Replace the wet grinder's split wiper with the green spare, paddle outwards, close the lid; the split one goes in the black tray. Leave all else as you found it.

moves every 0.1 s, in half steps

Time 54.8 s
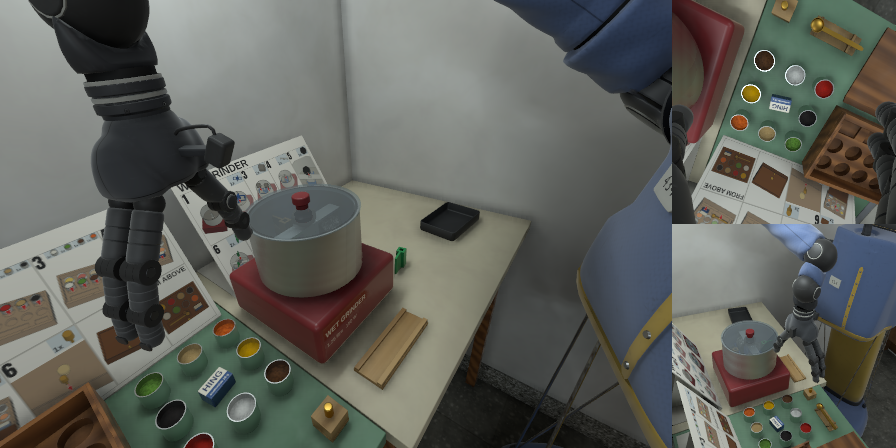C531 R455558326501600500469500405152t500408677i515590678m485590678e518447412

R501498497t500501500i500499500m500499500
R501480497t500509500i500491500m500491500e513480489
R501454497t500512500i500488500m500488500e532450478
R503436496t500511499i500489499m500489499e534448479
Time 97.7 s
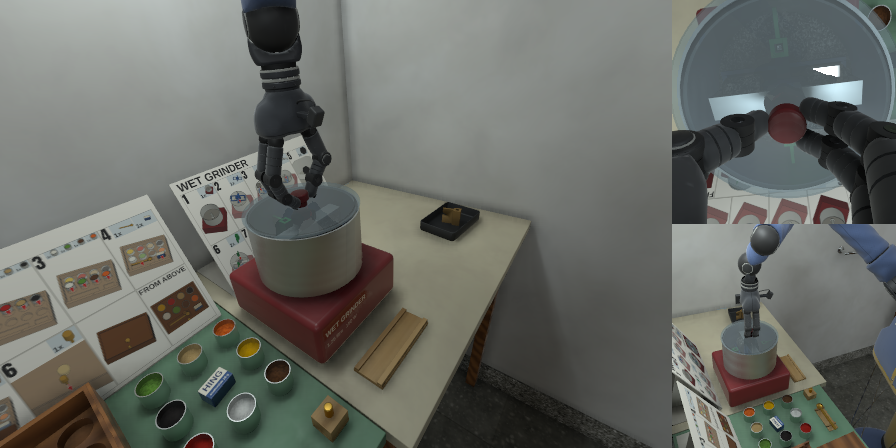C531 R478562383501600500423501436022t500477676i515522678m485522677e583448376

R499506497
R499506497
R499506497
R499496497
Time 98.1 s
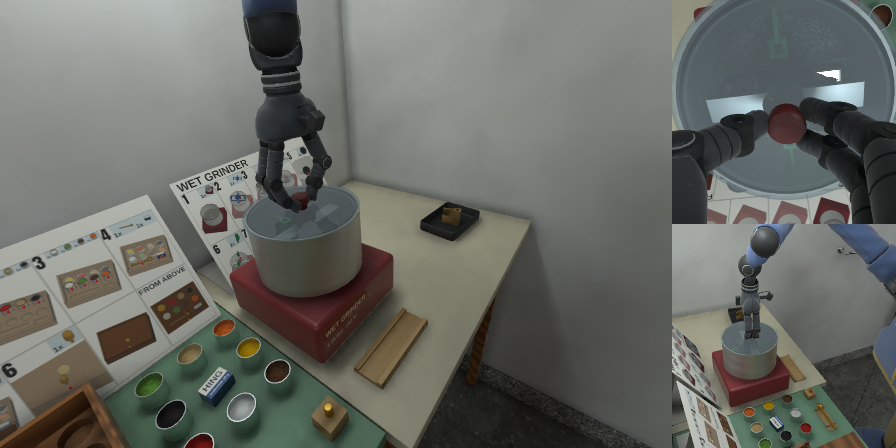C531 R478564383501600500423501436022t500477676i515522678m485521677e583448376

hold
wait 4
R501498498t500511496i500491498m500493498
Rt500505498i500496499m500497499
Rt500499500i500501500m500501500
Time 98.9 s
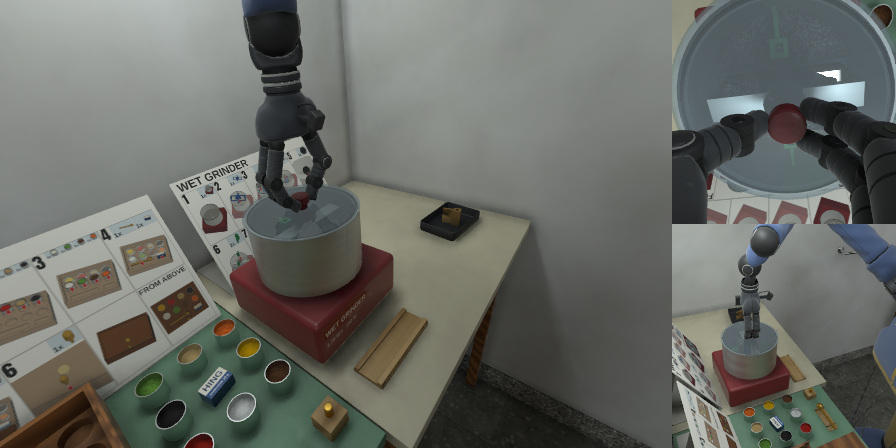C531 R478563383501600500423501436024t500476676i515523678m485522677e583448376

Rt500498500i500502500m500502500
Rt500497500i500503500m500503500
Rt500496500i500504500m500504500
Rt500493500i500507500m500508500
hold
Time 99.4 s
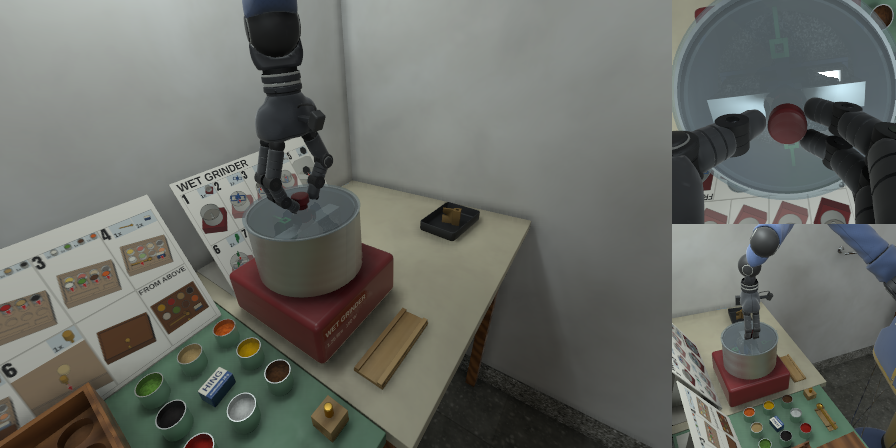C531 R478564383501600500423501436033t500471676i515528678m485527677e583448376

Rm500504501
hold
R500496496t500497501i500503500m500503501
R500476496t500490500i500509500m500509500
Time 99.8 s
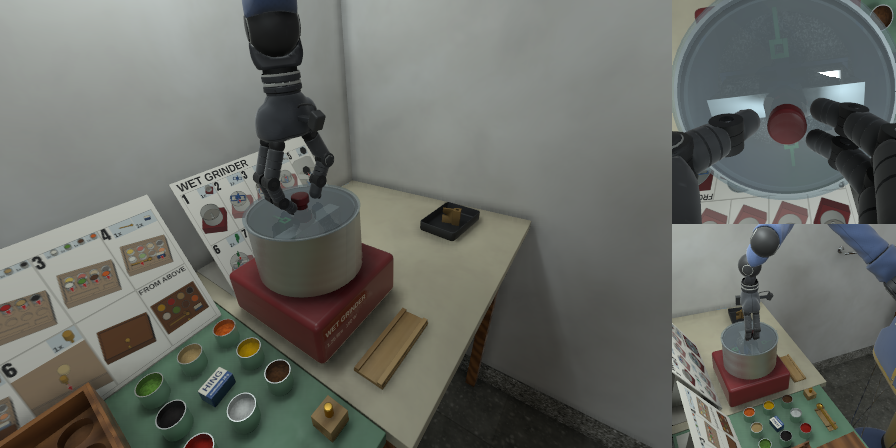C531 R479563383501600500423501436043t500467677i515533678m485532678e583448376

R500450496t500497500i500502500m500503500
R507418490t500491500i500508500m500509500e518464475
R517394481t500491500i500509500m500509500e527452464
R518402480e524446456
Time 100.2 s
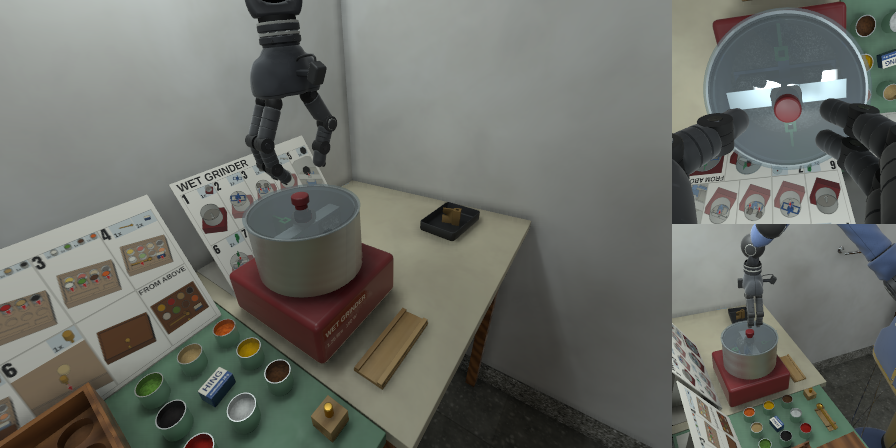C531 R481545381500600500423500436064t500456677i515542678m485542678e588441371

R514430484e513446456
R506462492e503462469
R500486496
hold
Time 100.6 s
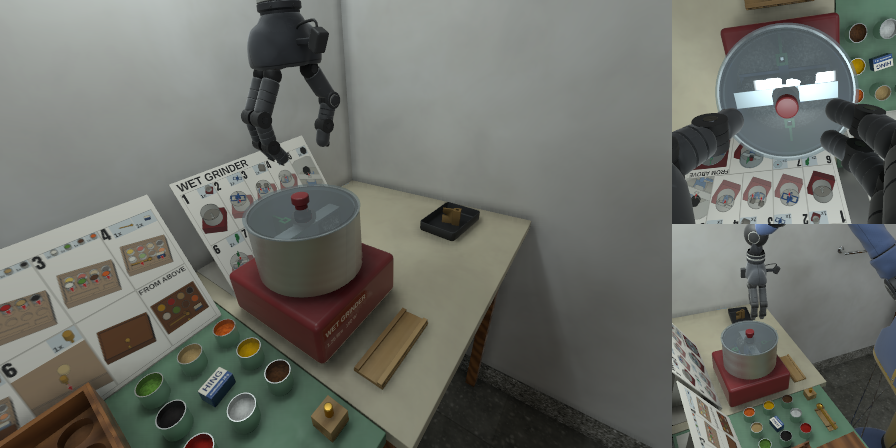C531 R482538379501600500423501436070t500453676i515545678m485545678e589432364

hold
hold
hold
R500496496
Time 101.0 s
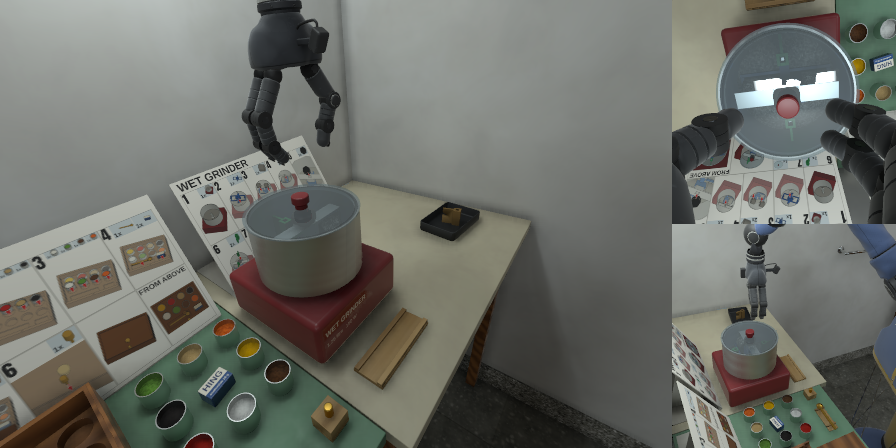C531 R482538379501600500423501436070t500453676i515545678m485545678e589432364

hold
R500498496
hold
hold
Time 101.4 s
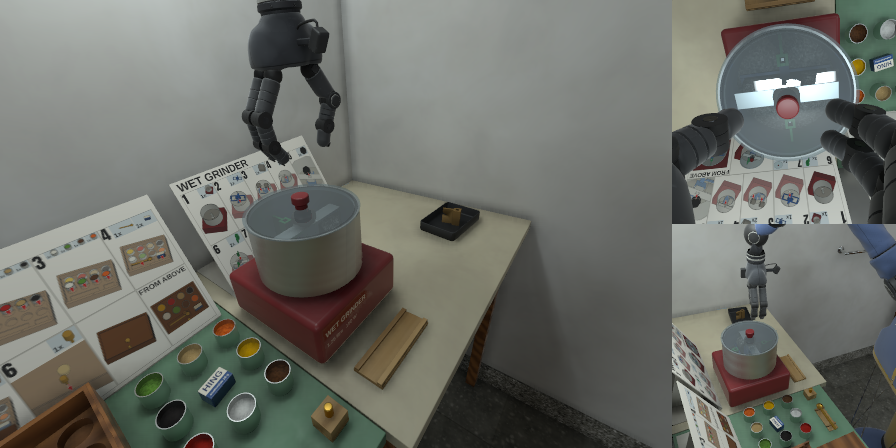C531 R482539379501600500423501436070t500453676i515545678m485545678e590432364

hold
hold
hold
hold
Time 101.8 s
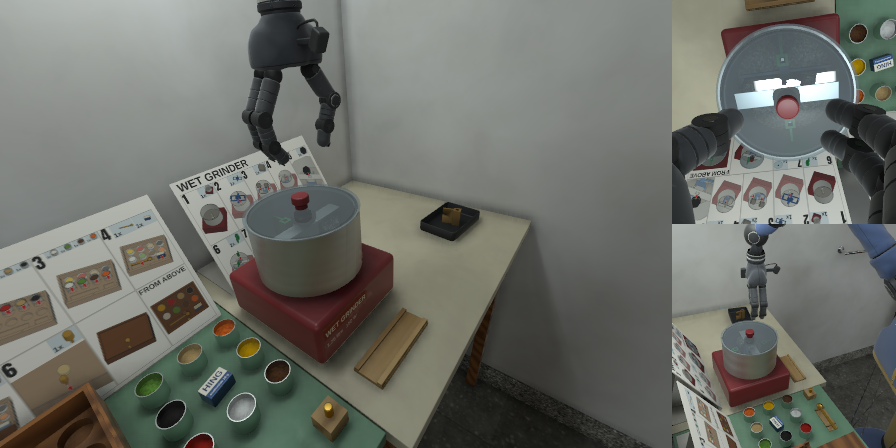C531 R482539379501600500423501436070t500453676i515545678m485545678e590432364

done
